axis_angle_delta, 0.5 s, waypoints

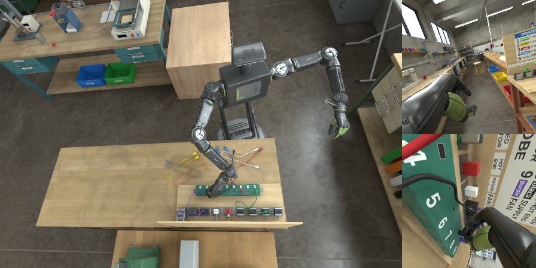R 572 -436 72, -27 -76 -59, 96 -27 -8, 0, tips 10 38 124, 23 52 124, 6 54 125, -10 43 56, -22 42 51. L 503 383 227, 42 -45 -78, -88 0 -48, 13, tips 15 -27 124, 15 -66 125, 7 -43 74, -10 -40 66, -22 -39 59. Base. Camera 886 -349 1492, -46 -1 -89, 26 96 -15

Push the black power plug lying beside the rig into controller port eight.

right position: -0.1 -0.3 0.2; rotation: 0.38 0.92 -0.10 0.3; thumb: 0.7 2.1 -0.9; index: -0.2 -0.7 -0.3; middle: -0.1 -1.0 -0.6; ring: 0.0 0.0 0.1; little: 0.0 -0.1 0.1
left position: 0.0 0.0 0.1; rotation: 0.05 -0.63 0.78 0.1; gripper: 1.2; thumb: 0.0 0.0 0.0; index: 0.0 0.0 0.0; middle: 0.0 0.0 0.0; ring: 0.0 0.0 -0.1; little: 0.0 0.0 0.0
base: 0.0 0.0 0.0
